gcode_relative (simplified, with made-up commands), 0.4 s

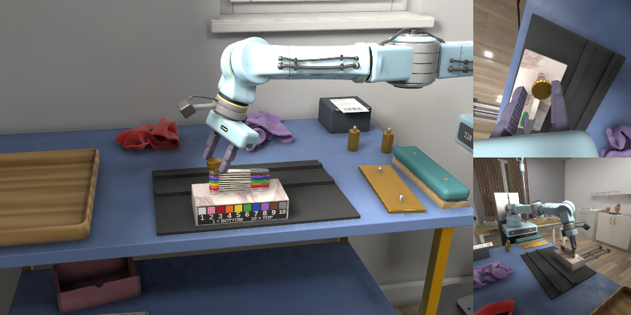R 850 123 133, 37 0 -93, 53 -82 22, 38. Camera 960 1059 547, -16 -90 -41, -99 17 1

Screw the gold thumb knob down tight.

G91 G1 X-9.0 Y-1.6 Z-2.7 A11.6 B6.7 C-37.4 S25.4
